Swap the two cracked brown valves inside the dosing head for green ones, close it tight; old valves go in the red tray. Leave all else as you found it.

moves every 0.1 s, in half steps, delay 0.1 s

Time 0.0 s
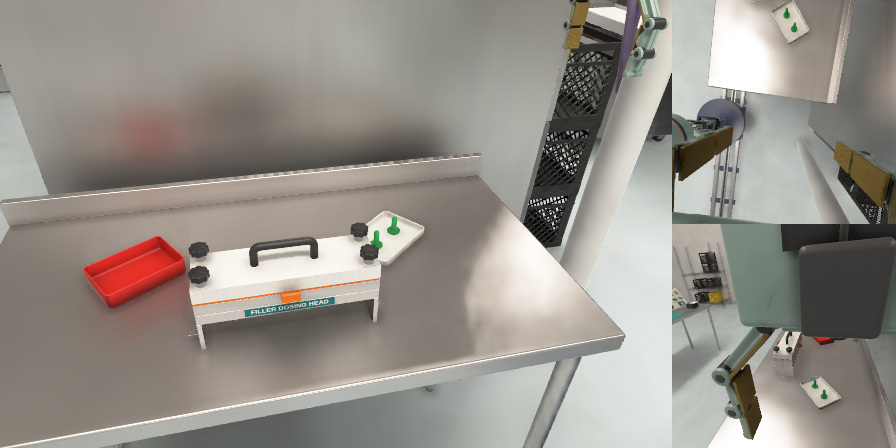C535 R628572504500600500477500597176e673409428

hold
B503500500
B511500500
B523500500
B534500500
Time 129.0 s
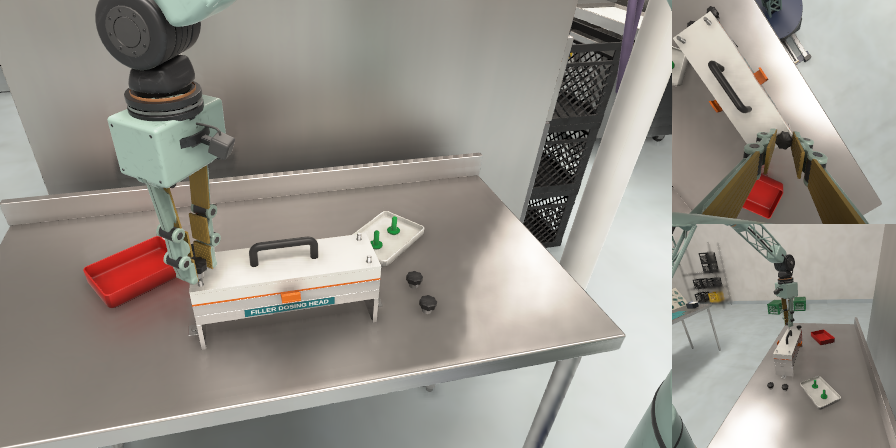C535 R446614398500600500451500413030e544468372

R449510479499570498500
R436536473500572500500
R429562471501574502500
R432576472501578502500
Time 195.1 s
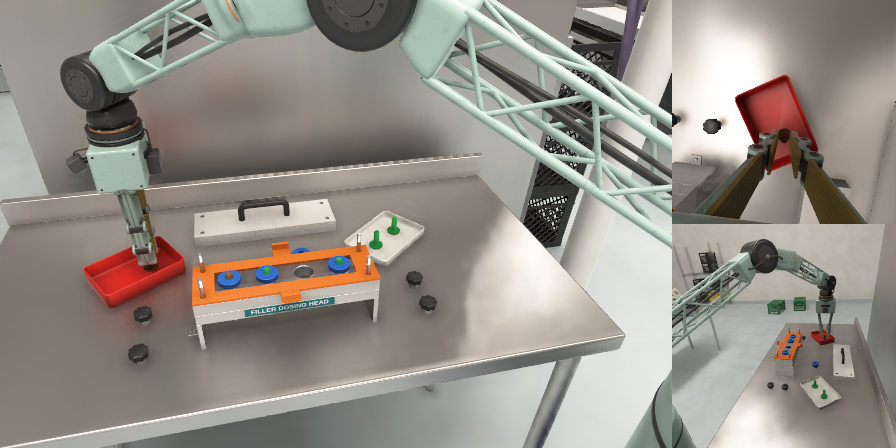C535 R406647444500600500477500597027e508521402

hold
R500488500
R500470500
R509452501500500500503
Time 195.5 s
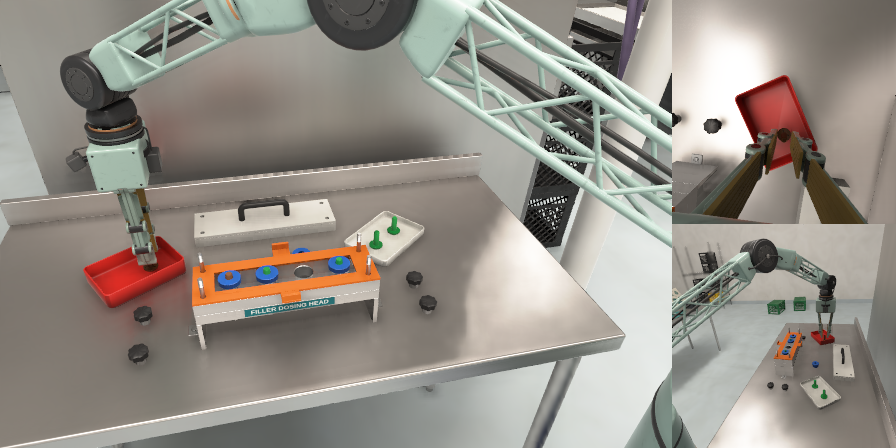C535 R406646445500600500477500597027e508521402

R522448503
R545450508
R572456514
R595460519
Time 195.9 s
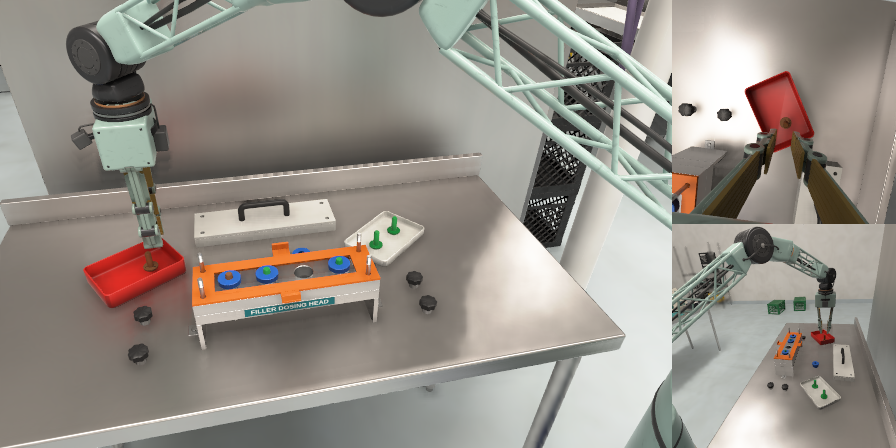C535 R413636446500600500477500597030e513512401

R604466520
R606474520
R606480520
R607484519
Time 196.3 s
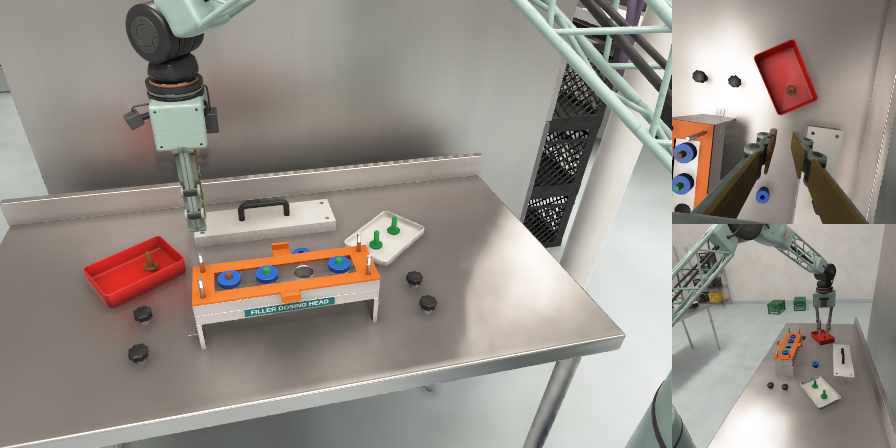C535 R435629450498600500477499597030e528493402

R607486519
R608490521
R608492521
R608494521
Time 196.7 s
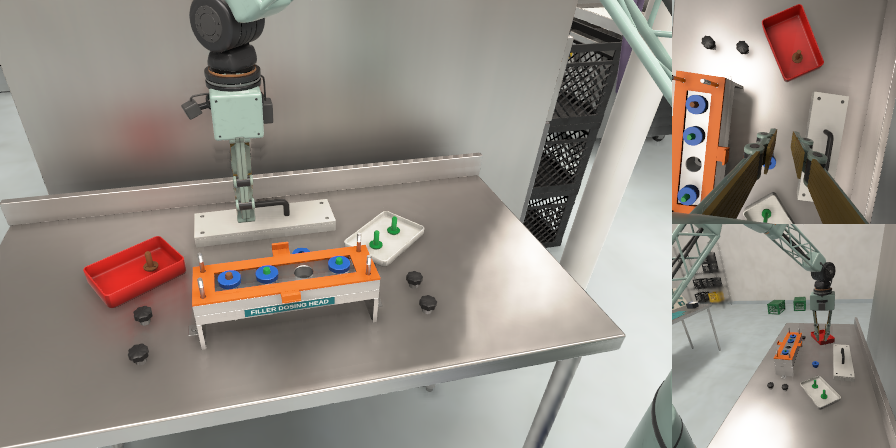C535 R458626454498600500477499597030e543480403

R611496522
R610498520
R608502521
R608504521
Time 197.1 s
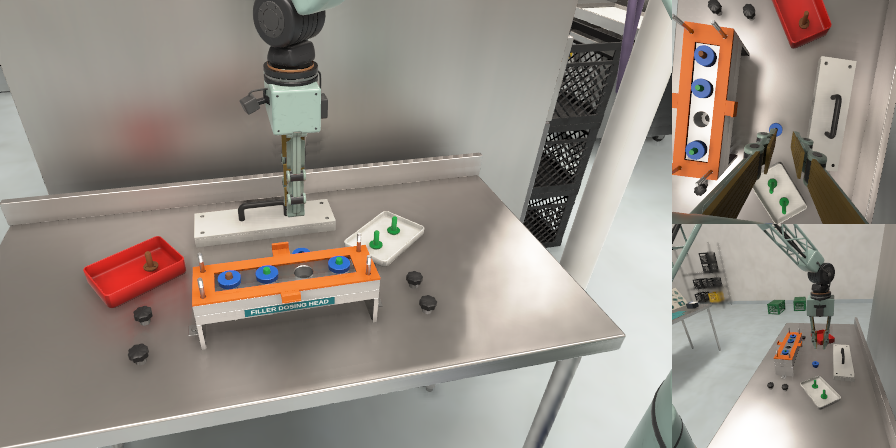C535 R481626458498600500477500597030e557470405

R608508521
R608514521
R606518522
R597528520
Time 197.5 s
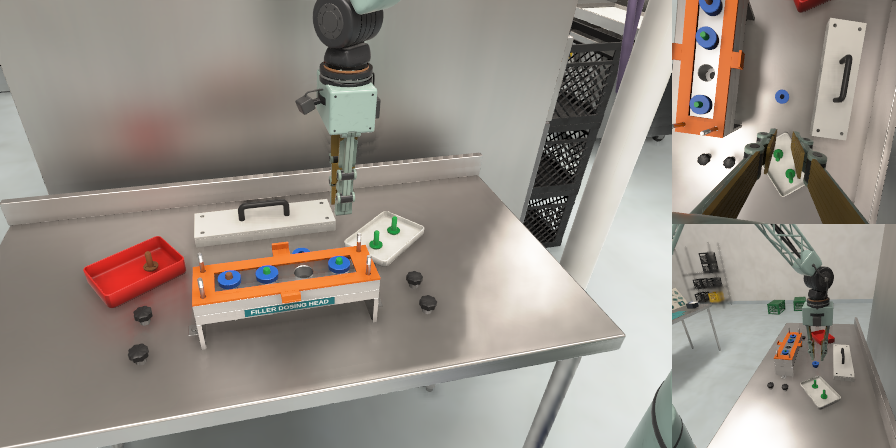C535 R504628462498600500477500597030e569463406

R583534517
R561540511
R532540506
R509530501
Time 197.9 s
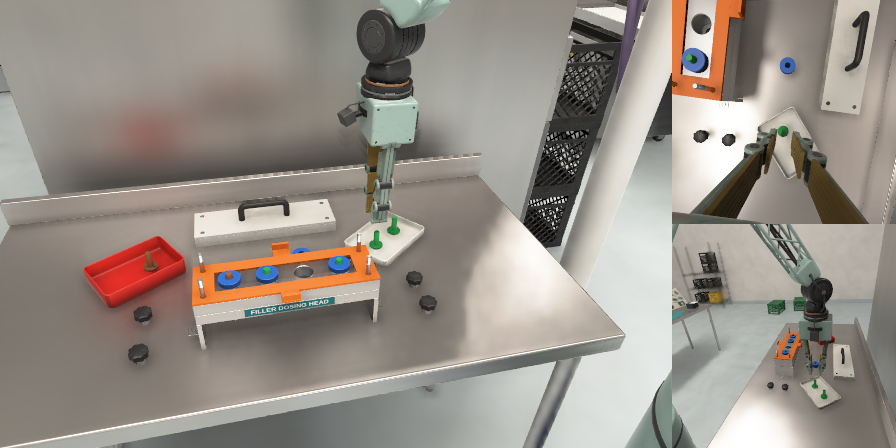C535 R520635465499600500477500597030e576462411

R501514502
hold
hold
hold
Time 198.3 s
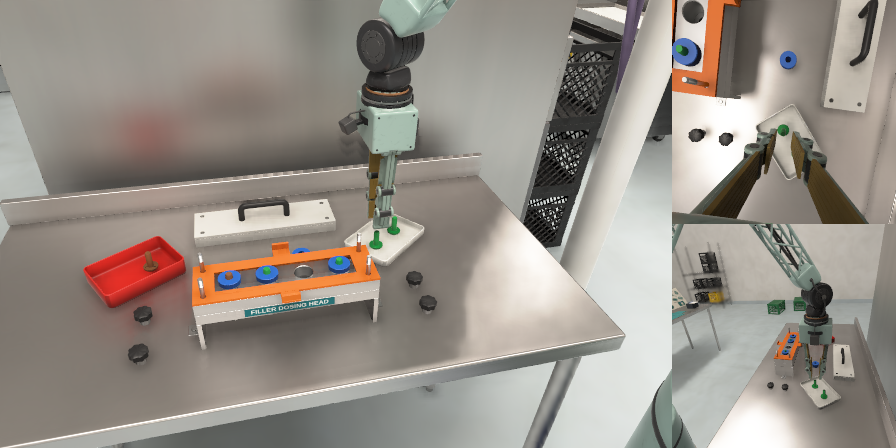C535 R520638466500600500477500597030e574463413

R499512498
R501526497
R502534499
R500530500
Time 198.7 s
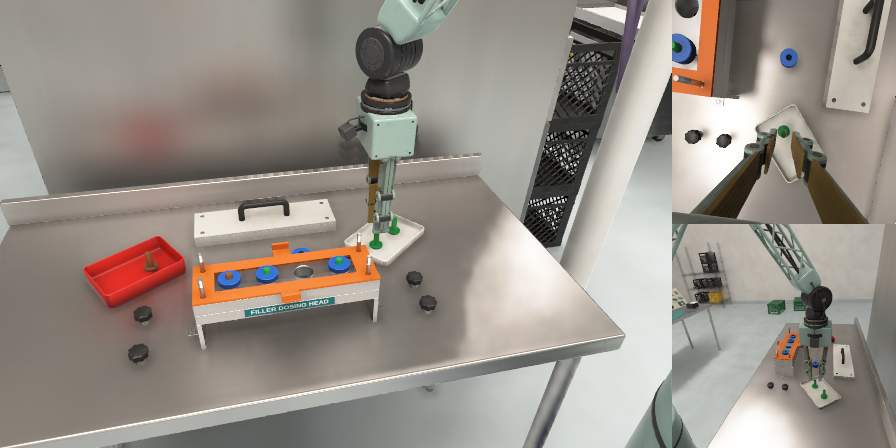C535 R520642465501600500477500597030e573464414

R500524500
R500520500
hold
hold
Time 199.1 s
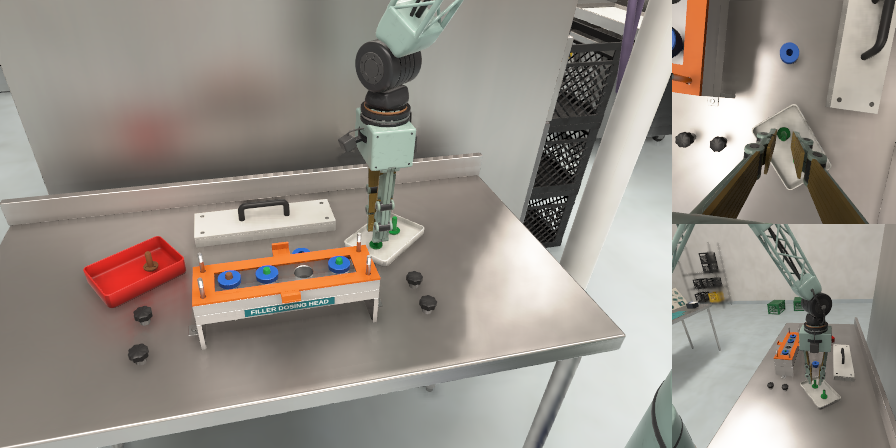C535 R520647465500600500477500597030e570467416

hold
R500500500500500500471
hold
hold
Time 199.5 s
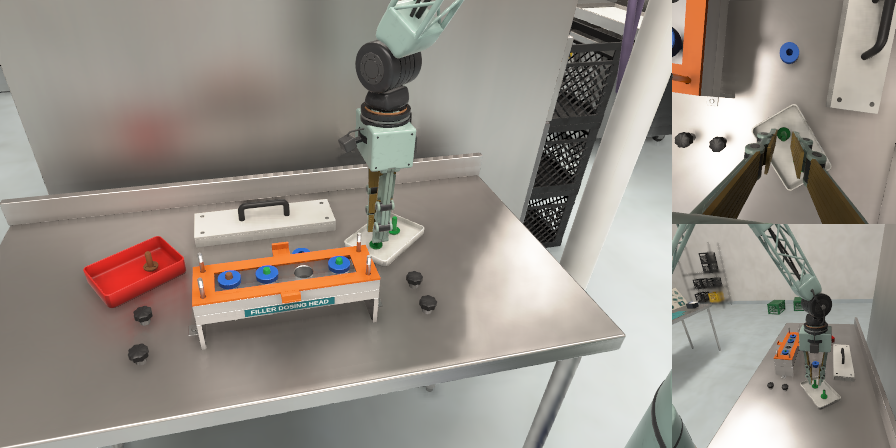C535 R520647465500600500477500597023e570467416

hold
hold
hold
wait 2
R500478500
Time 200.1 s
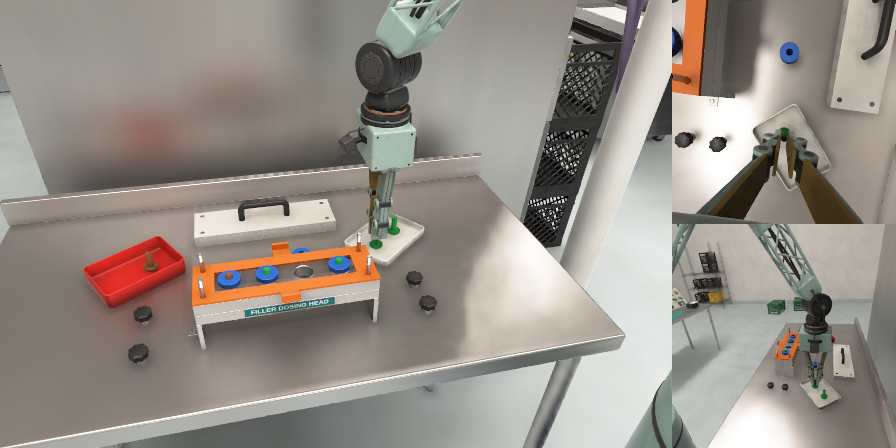C535 R520647465500600500477500597010e570467416

R500454500
R499432498
R494426496
R484422478
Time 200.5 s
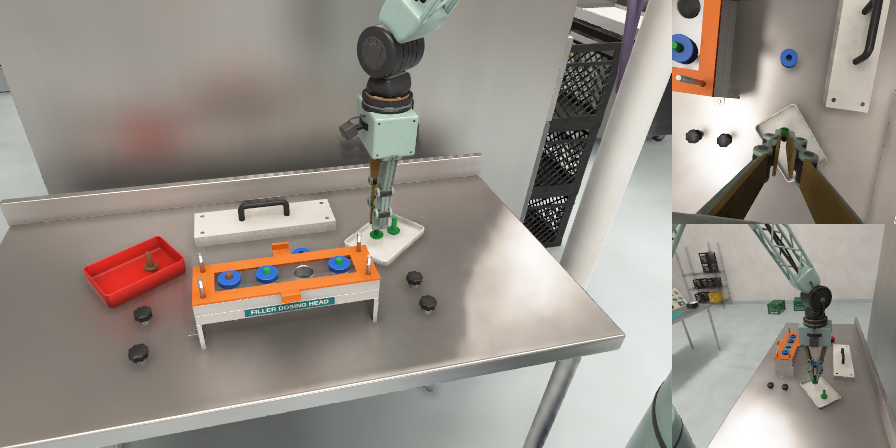C535 R520638465500600500477500597010e574463412

R471426457
R458436436
R448446425
R441456418
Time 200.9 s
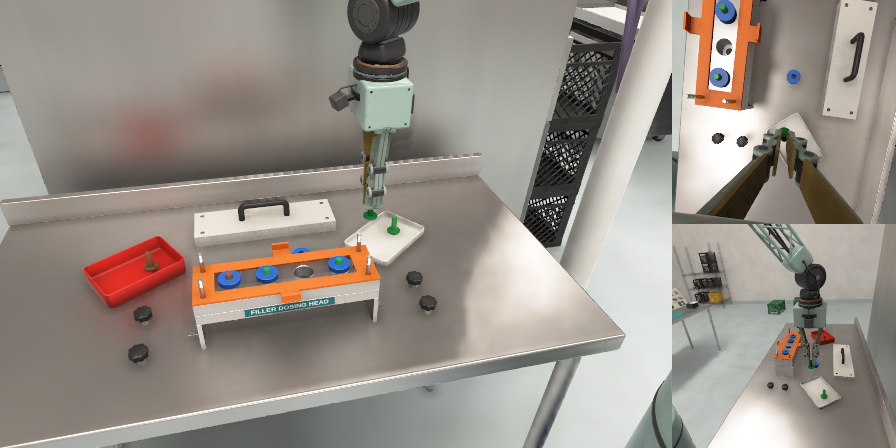C535 R515623457500600501477499597010e579456401

R441462416
R439470413
R439476411
R438486409
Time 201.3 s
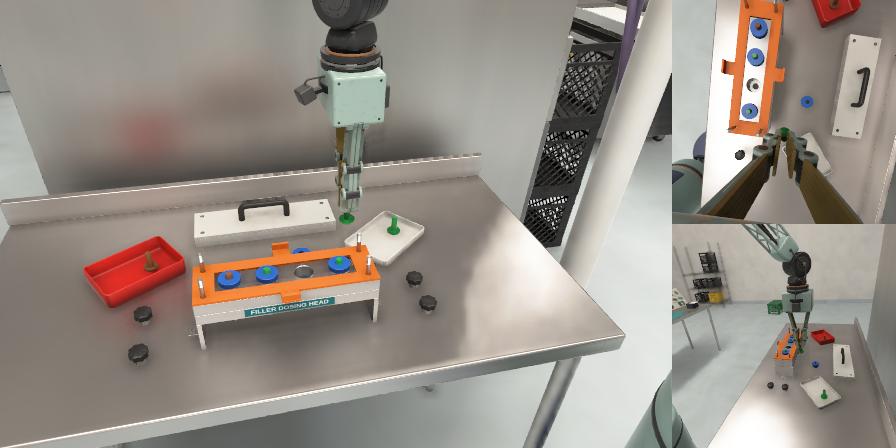C535 R502614439501600501477499597010e577453389

R439494411
R444506420
R453520434
R471536457
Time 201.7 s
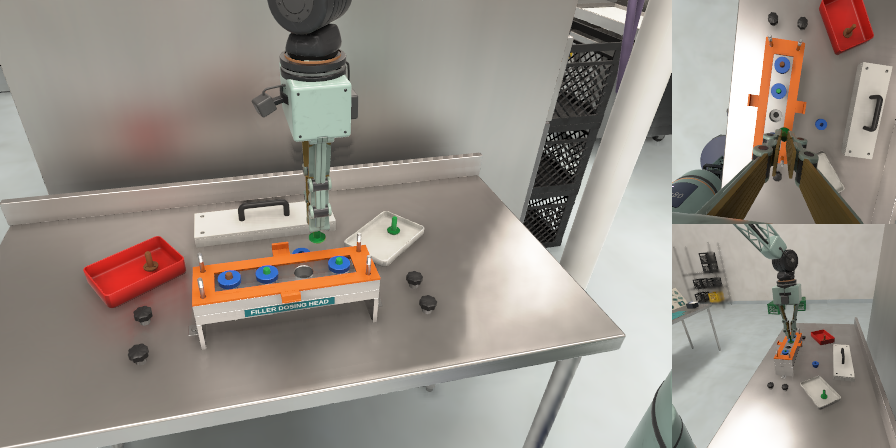C535 R490612421501600502477499597010e571453380

R485544482
R497540497
R500530500
R502514499
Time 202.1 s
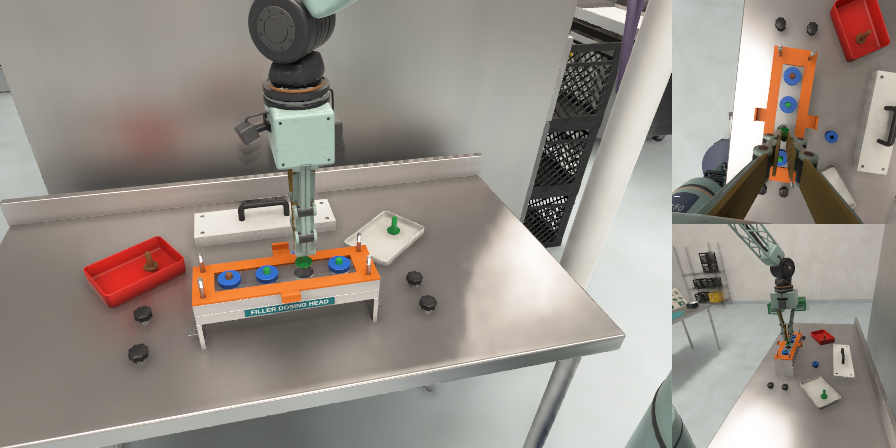C535 R486620415501600500477500597010e565456380

R500504500
hold
hold
R500510500
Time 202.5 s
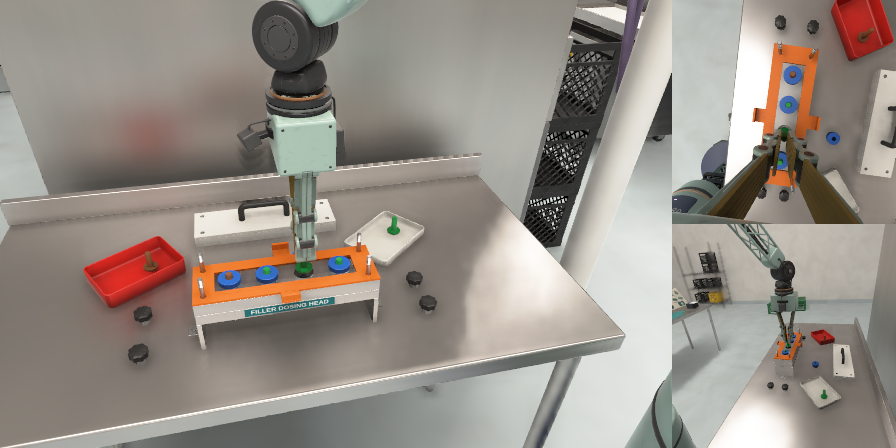C535 R486621415500600500477500597010e565457381

R500518500
R500524500
R500524500
R500524500
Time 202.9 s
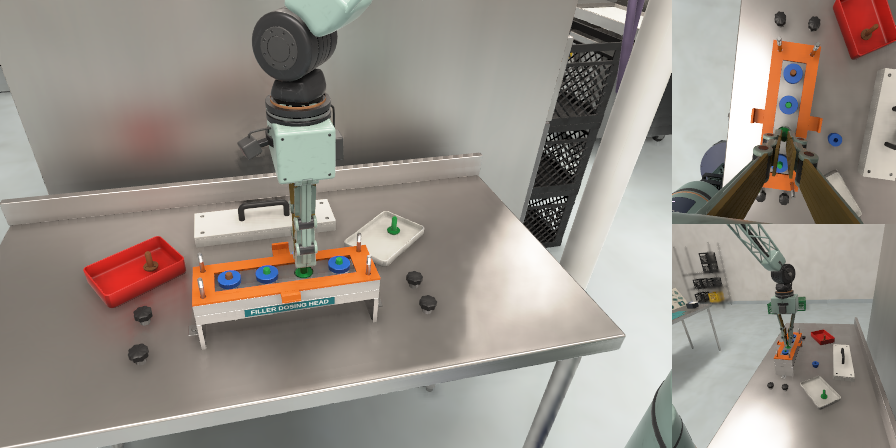C535 R486625415501600500477500597010e563458381

R500520500
R500510500501500502500
R500504500
hold
